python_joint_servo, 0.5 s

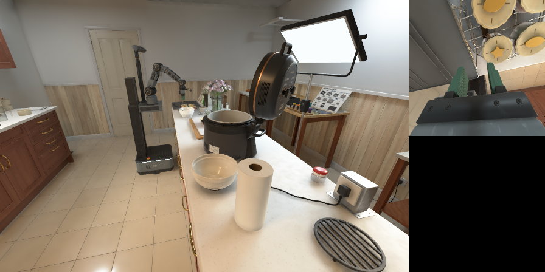R joints 29 21 106 0 53 -21, 444 -211 143, 1 0 -100, -14 -99 0, 40. Torso joints 568. Base. Camera 204 -2320 545, 21 89 -40, 97 -24 -1
arm.servo_j([0.504, 0.363, 1.846, 0.003, 0.928, -0.368])
arm.gripper.move(0.040)
torso.move(0.568)
base.move(0.000, 0.000, 0.000)

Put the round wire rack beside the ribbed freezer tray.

arm.servo_j([0.494, 0.357, 1.850, 0.004, 0.930, -0.492])
